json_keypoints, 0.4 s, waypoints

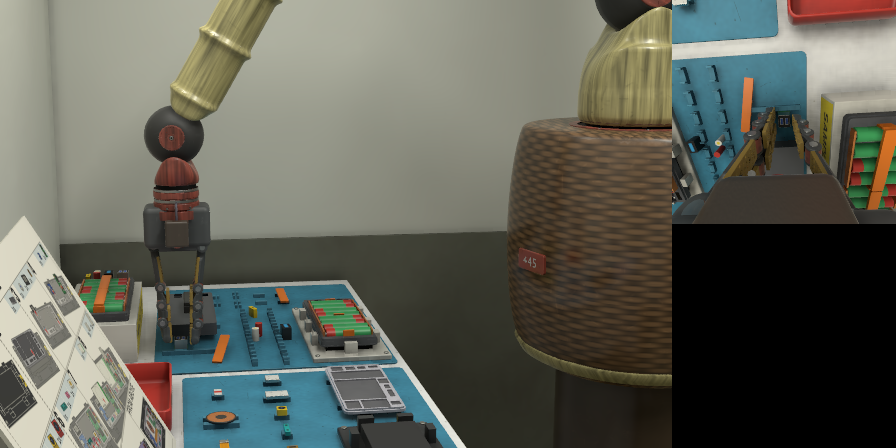R 649 -224 859, -1 0 -100, 96 -28 -1, 25. Base. Camera 1009 1130 1270, -40 -90 -18, -91 41 0
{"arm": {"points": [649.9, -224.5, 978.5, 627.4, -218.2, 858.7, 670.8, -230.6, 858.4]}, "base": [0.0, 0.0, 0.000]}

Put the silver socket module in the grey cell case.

{"arm": {"points": [649.9, -224.5, 978.7, 633.4, -219.8, 858.8, 665.1, -228.9, 858.6]}, "base": [0.1, 0.0, 0.000]}
